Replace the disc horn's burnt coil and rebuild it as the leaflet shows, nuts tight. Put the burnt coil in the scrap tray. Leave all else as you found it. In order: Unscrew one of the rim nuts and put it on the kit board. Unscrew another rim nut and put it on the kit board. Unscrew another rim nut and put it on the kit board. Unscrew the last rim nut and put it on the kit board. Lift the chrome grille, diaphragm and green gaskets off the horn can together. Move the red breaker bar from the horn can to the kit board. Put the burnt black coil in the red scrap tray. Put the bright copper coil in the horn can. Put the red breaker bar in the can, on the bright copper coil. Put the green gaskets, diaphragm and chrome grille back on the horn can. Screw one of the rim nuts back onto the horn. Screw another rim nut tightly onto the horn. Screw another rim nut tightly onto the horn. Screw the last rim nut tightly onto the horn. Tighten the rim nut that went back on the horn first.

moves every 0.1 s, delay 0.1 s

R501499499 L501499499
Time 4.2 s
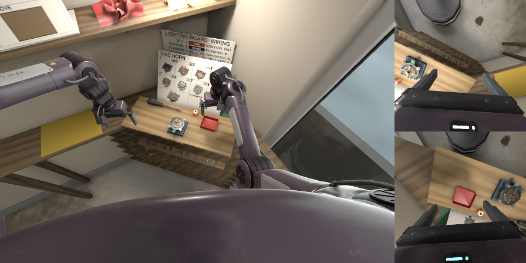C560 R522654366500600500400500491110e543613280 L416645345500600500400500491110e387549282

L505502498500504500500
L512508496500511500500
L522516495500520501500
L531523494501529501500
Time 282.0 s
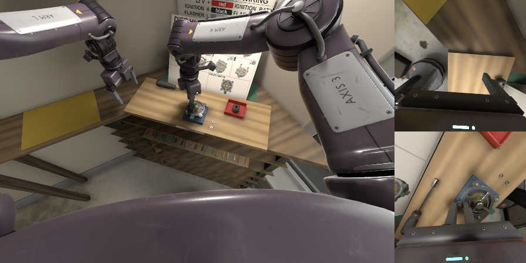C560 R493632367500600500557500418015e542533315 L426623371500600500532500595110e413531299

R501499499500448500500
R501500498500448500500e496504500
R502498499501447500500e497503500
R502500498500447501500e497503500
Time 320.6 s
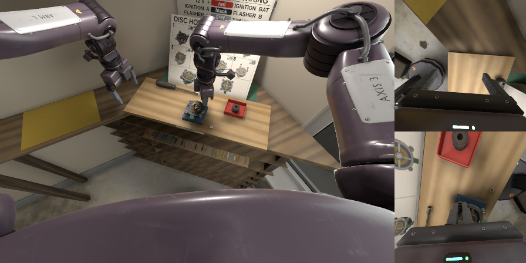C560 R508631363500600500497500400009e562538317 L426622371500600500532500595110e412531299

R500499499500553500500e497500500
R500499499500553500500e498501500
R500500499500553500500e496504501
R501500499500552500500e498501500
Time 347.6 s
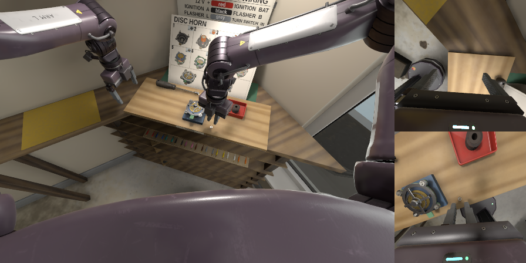C560 R516633339500600500590499456019e573525312 L426622371500600500532500595110e413531299

R500510499500492500500
R500504499
R501501499
hold
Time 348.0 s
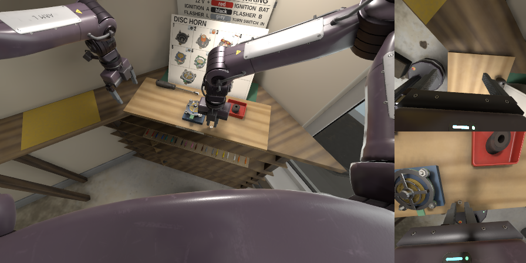C560 R516637339501600500595499469019e573527312 L426622371500600500532500595110e412530299

hold
hold
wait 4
R500503499501506501500
R499507499501512501500
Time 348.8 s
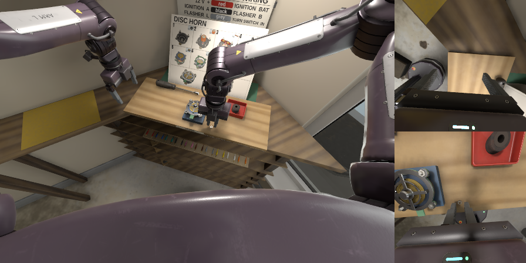C560 R516637339500600500595500468019e573527312 L426622371500600500532500595110e412531299

R500509499500509500500
R500509499500504500500
R500508499
R500506499
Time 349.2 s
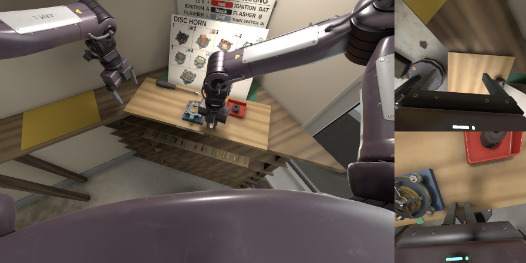C560 R515641339500600500590500457019e573530313 L426622371500600500532500595110e412531299

R501503499
hold
hold
R500499499500500500481
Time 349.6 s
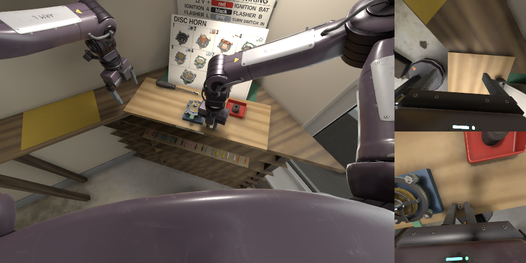C560 R516643339500600500590500457019e572531314 L426622371500600500532500595110e412531299

hold
hold
hold
hold
hold
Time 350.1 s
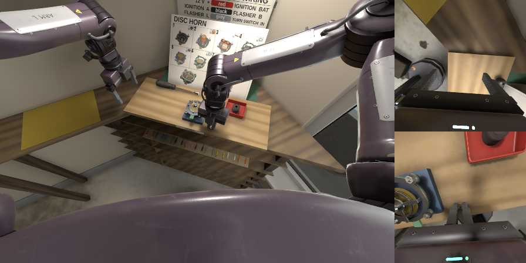C560 R515643339500600500590500457009e572531314 L426622371500600500532500595110e412531299

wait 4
R500500499
hold
hold
R500493499500498500500
R500485499500493500500
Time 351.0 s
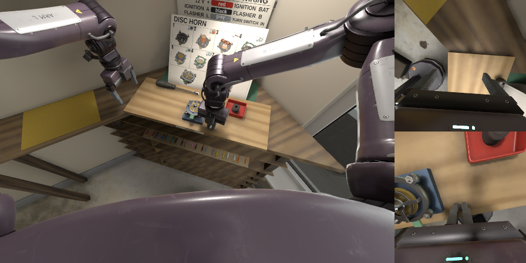C560 R515643339500600500590500457009e572531314 L426622371500600500532500595110e412531299

R501477499500477500500
R501473499500460500500e502484495
R499472499500451500500
R497474500500450500500
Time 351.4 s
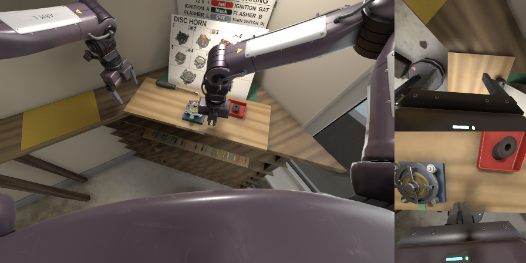C560 R515633339500600500600500500009e573523311 L426622371500600500532500595110e412531299

R494478502500450500500e491485496
R489483504500450500500e488492499
R484490507500450500500e480493501
R480495510500450500500e473494502
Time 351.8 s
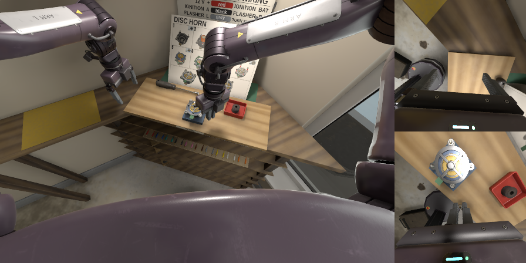C560 R511624341500600500572500569009e568517310 L426622371500600500532500595110e412531299

R476497511501450500500e472501504
R475498511501450500500
R475499511500450501500e471505503
R475499512500450501500e470505502
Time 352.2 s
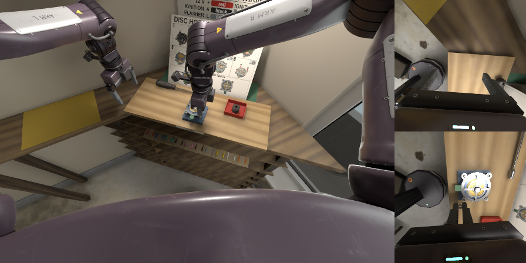C560 R502624345500600500514500599009e559516310 L426623371500600500532500595110e413531299

R476500511500451500500e471508502
R478500510501453500500e471507501
R483501507501462500500
R489502505500473500500
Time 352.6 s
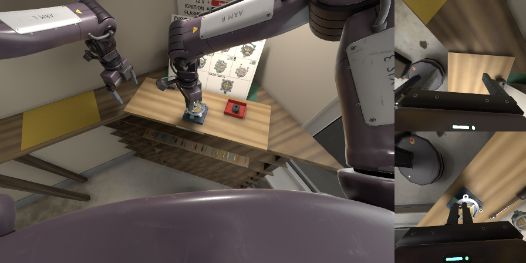C560 R490624351500600500438500578009e545518310 L426622371500600500532500595110e413531299

R495505502500486501500
R500507500
R502505499
hold
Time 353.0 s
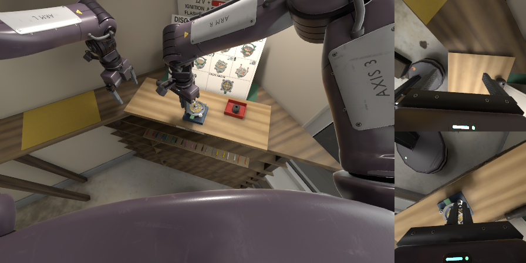C560 R488626352500600500425500566009e543519310 L426623371500600500532500595110e413531299

hold
hold
hold
hold
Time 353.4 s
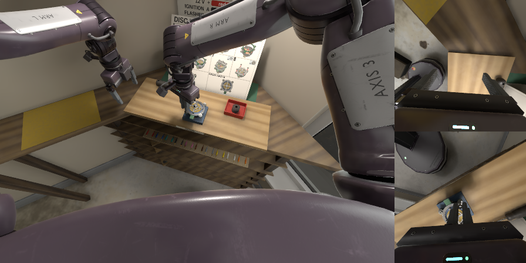C560 R488627352499600500425499566009e543519310 L426623371500600500532500595110e413531299

hold
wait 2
R502502499
R503506499
R503507499
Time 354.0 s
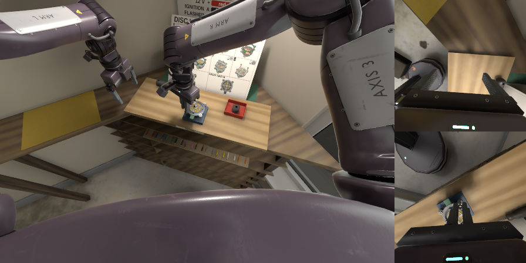C560 R488628353500600500425500566009e543520311 L426623371500600500532500595110e413531299

R502507499
R502506499
R501505499
R502504499500500499500
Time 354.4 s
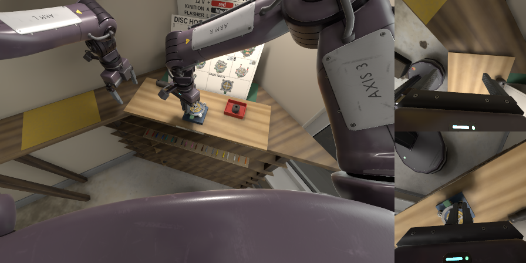C560 R489630353499600500425499566009e543522311 L426622371500600500532500595110e413531299

R502504499
hold
hold
R502499499
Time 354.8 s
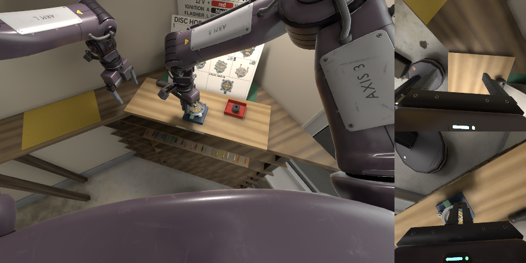C560 R489630353500600500425500566009e542522312 L426623371500600500532500595110e413531299

R502494499
R501490499
R501488498
hold
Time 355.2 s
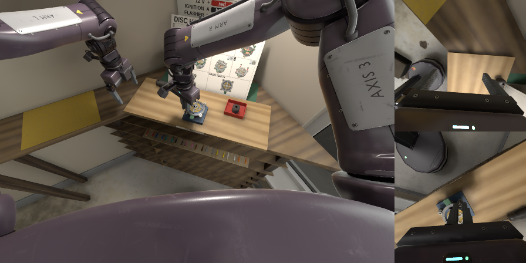C560 R489627352500600500425500566009e542520310 L426623370500600500532500595110e413531298

hold
hold
R501499500
hold
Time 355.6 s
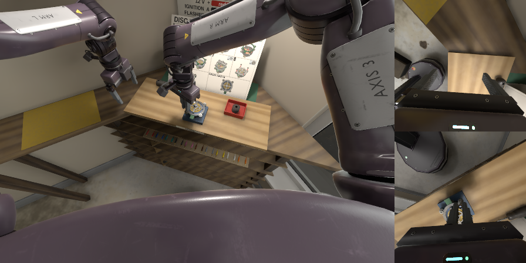C560 R489627353500600500425500566009e542519310 L426622371500600500532500595110e413531299

hold
hold
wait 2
R501503499
R501506499
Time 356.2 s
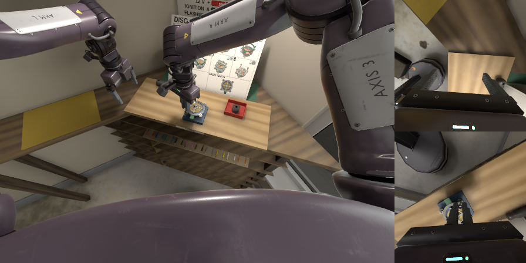C560 R489627353500600500425500566009e542520310 L426622371500600500532500595110e413531299

R501507499
R501507499
R501507498
R501506498
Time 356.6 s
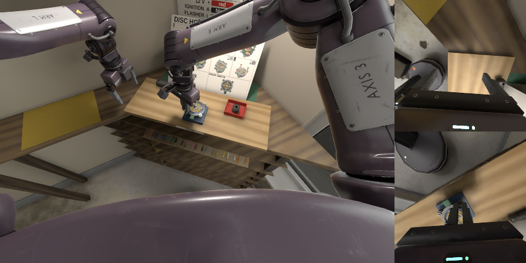C560 R489630353500600500425500566009e542522311 L426623371500600500532500595110e413531299

hold
hold
hold
R502501499500522501500e507516507
R502501499500544501500
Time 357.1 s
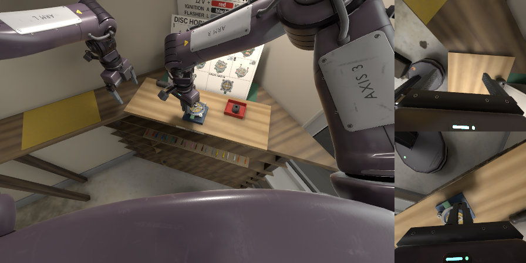C560 R489631353500600500428500569009e543524312 L426622371500600500532500595110e413531299

R502500499500552500500
R502500499500553500500
R502500499500554500500
R502500499500553500500
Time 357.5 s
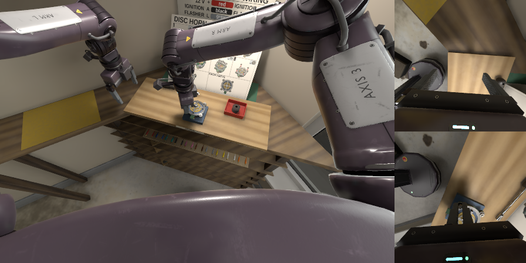C560 R489631353500600500498500600009e547531315 L426622371500600500532500595110e413531299

R502500499500553500500
R502500498500553500500e501513503
R502500498500553500500
R502500498500552500500
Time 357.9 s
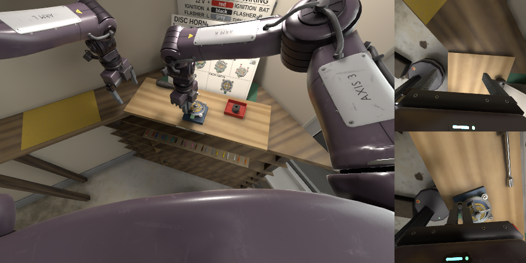C560 R489631353500600500563500577009e549535316 L426622371500600500532500595110e413531299

R502500498500552500500e498504500
R501500498500553500500e496502500
R501500498500553500500e496502500
R501500498500553500500e497502500
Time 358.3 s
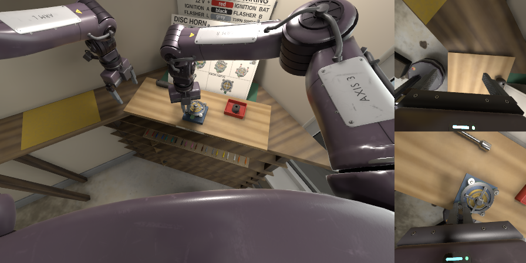C560 R489631353500600500600500498009e550538317 L426623371500600500532500595110e413531299

R501500499500552500500e497502500
R501500499500552501500e497501500
R501500499500553500500e497503500
R501500499500553500500e497502500
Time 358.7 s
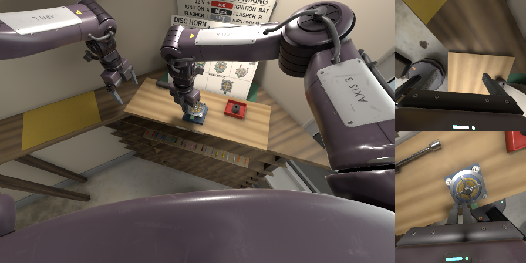C560 R489631353500600500569500427009e550538317 L426623371500600500532500595110e413531299

R501500499500553500500e497502500
R501500499500553500500e497502500
R501500499500553500500e497502500
R501500499500553501500e497501500
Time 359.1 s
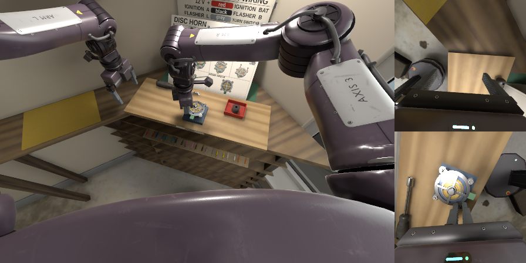C560 R489632353500600500495500400009e550539317 L426623371500600500532500595110e413531299

R501500499500552500500e497499499
R501500499500552500500e497499499
R501500499500553500500e498503500
R501500499500550500510
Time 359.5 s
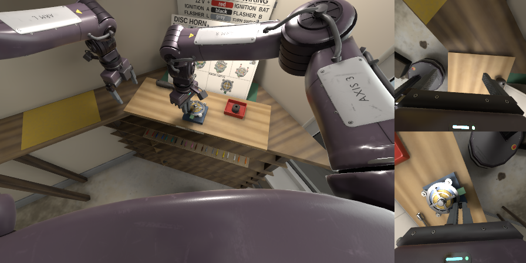C560 R489631353500600500432500427009e549537317 L426622371500600500532500595110e413531299

R502500499500532500506
R502500500500512501500
hold
R501499499500500500500
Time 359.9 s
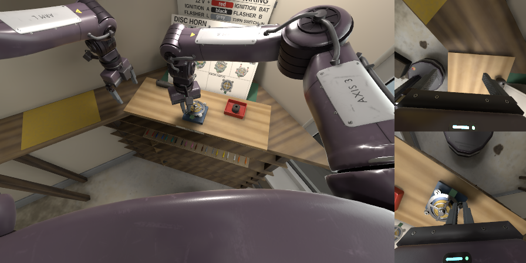C560 R489631353500600500405500468018e551540317 L426622371500600500532500595110e413530299

hold
hold
hold
hold
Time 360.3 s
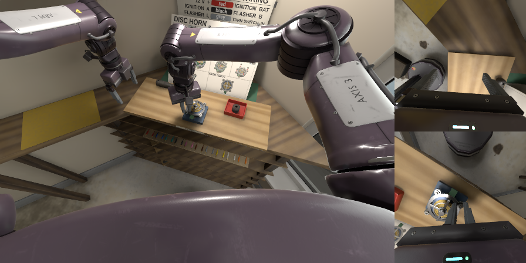C560 R489631353500600500405500468015e550540317 L426622371500600500532500595110e413530299

hold
hold
R502499498
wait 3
R501500499500478500500
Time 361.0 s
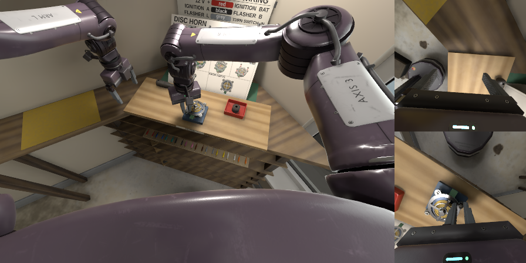C560 R489631352500600500405500468015e550540317 L426622371500600500532500595110e413530299

R501500499500456500500e493489498
R501499498500448500500
R501499498500447500500
R501499498500447501500
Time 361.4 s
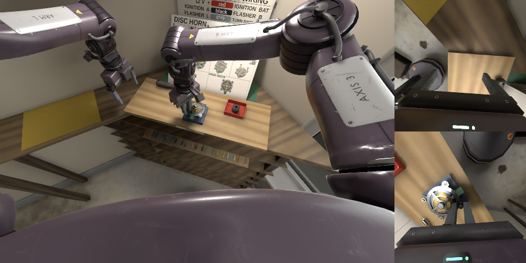C560 R489632352500600500442500418015e548535316 L426623371500600500532500595110e413531299

R501499499500448501500e492486496
R501499499501448500500
R501499499501447500500
R501499499500447500500
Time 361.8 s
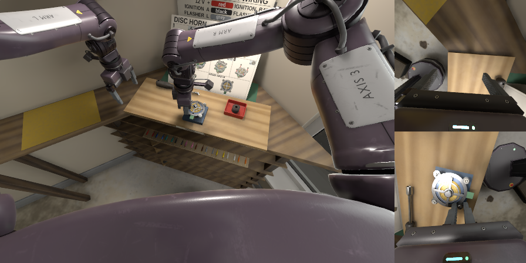C560 R489631352500600500519500402015e546528314 L426623371500600500532500595110e413531299

R501499499500448500500e493495497
R501499499500448500500e497500499
R502499499500447500500e498502500
R502499499500447500500e498501500
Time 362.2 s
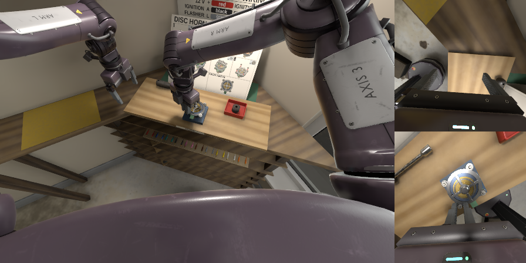C560 R489631352500600500584500445015e545526313 L426622371500600500532500595110e413531299

R501500498500447500500e498502500
R501500498500448501500e498501500
R501499499500448501500e498502500
R501498500501447500500e497502500
